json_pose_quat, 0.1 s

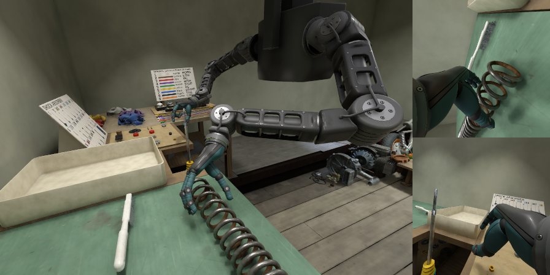R 492 -175 935, 43 50 -75, 87 0 50, 28, tips 15 17 124, 15 76 125, 7 44 74, -10 41 66. L 563 362 868, -2 62 -79, -100 -5 -1, 88, tips 15 5 124, 21 -98 126, 4 -98 126, -12 -99 122. Base. Camera 703 733 1182, -33 -88 -35, -92 38 -7
{"right": {"position": [0.492, -0.175, 0.935], "rotation": [0.001, 0.614, 0.706, 0.352], "gripper": 0.028, "thumb": [0.015, 0.017, 0.124], "index": [0.015, 0.076, 0.125], "middle": [0.007, 0.044, 0.074], "ring": [-0.010, 0.041, 0.066]}, "left": {"position": [0.563, 0.362, 0.868], "rotation": [0.228, -0.684, 0.652, 0.235], "gripper": 0.088, "thumb": [0.015, 0.005, 0.124], "index": [0.021, -0.098, 0.126], "middle": [0.004, -0.098, 0.126], "ring": [-0.012, -0.099, 0.122]}, "base": [0.000, 0.000, 0.000]}

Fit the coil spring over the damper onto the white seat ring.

{"right": {"ring": [-0.010, 0.041, 0.065]}, "left": {"position": [0.563, 0.362, 0.848], "rotation": [0.228, -0.684, 0.652, 0.234]}}
